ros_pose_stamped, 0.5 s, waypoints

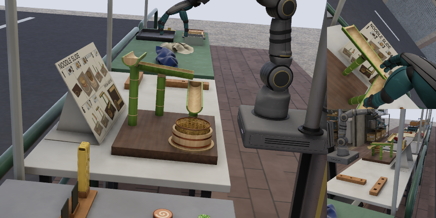R 459 163 362, 1 -1 -100, 100 1 1, 70, tips 11 -2 104, 18 81 105, 3 81 105. Base. Camera 393 1635 582, 5 -95 -32, -99 -8 6
pose: {position: {x: 0.4591, y: 0.1631, z: 0.3624}, orientation: {x: 0.703, y: 0.712, z: 0.001, w: 0.008}}
gripper: {position: 0.0703}
thumb: {thumb_x: 0.0113, thumb_y: -0.0017, thumb_z: 0.1043}
index: {index_x: 0.0179, index_y: 0.0812, index_z: 0.1053}
middle: {middle_x: 0.0033, middle_y: 0.0813, middle_z: 0.1054}
base: {forward: 0.0000, left: 0.0000, turn_left: 0.000}

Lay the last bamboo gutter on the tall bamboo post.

pose: {position: {x: 0.4525, y: 0.1600, z: 0.3623}, orientation: {x: 0.703, y: 0.711, z: -0.002, w: 0.006}}
gripper: {position: 0.0701}
thumb: {thumb_x: 0.0115, thumb_y: -0.0024, thumb_z: 0.1042}
index: {index_x: 0.0174, index_y: 0.0817, index_z: 0.1052}
middle: {middle_x: 0.0033, middle_y: 0.0811, middle_z: 0.1054}
